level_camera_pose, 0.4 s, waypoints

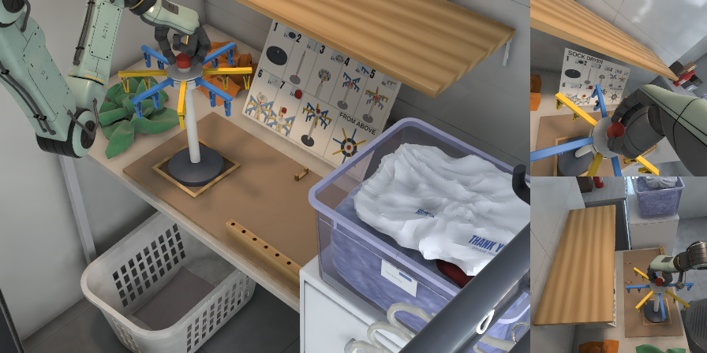R -221 1083 1583, 0 100 0, 100 0 7, 28, tips 19 31 149, 32 78 150, 8 80 150, -14 51 68. Camera 1437, -2 68 73, 100 3 0
R445771646500600500600500507028t500500500i500500500m500500500r500500500

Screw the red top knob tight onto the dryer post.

R445771646500600500600500503033t500496500i500504500m500503500r500500501
